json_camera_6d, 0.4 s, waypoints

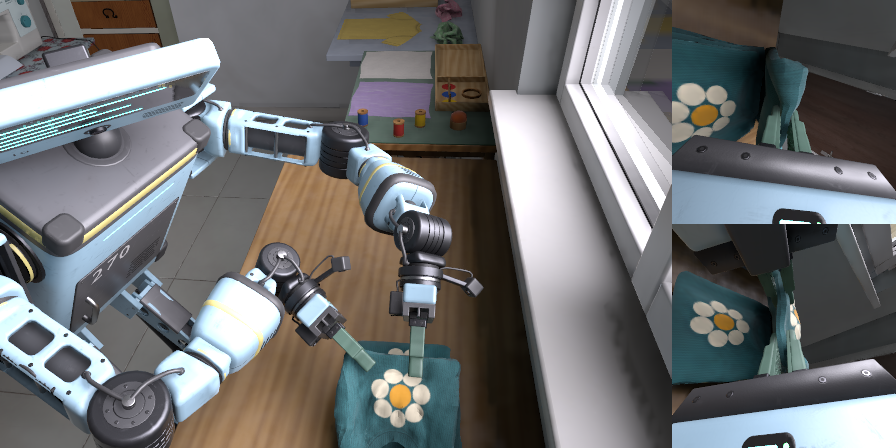R 47 213 801, 70 66 -27, -13 -25 -96, 9. L 120 218 781, -9 97 -24, -14 -25 -96, 10. Base. Camera 798, -6 -78 -63
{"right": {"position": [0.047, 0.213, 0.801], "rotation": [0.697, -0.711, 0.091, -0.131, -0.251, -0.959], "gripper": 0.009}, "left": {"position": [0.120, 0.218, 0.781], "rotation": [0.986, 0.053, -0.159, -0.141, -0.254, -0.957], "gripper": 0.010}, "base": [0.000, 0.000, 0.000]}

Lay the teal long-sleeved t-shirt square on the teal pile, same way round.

{"right": {"position": [0.052, 0.217, 0.848], "rotation": [0.705, -0.697, 0.133, -0.122, -0.304, -0.945], "gripper": 0.006}, "left": {"position": [0.128, 0.222, 0.826], "rotation": [0.986, 0.046, -0.161, -0.139, -0.314, -0.939], "gripper": 0.006}, "base": [0.000, 0.000, 0.000]}
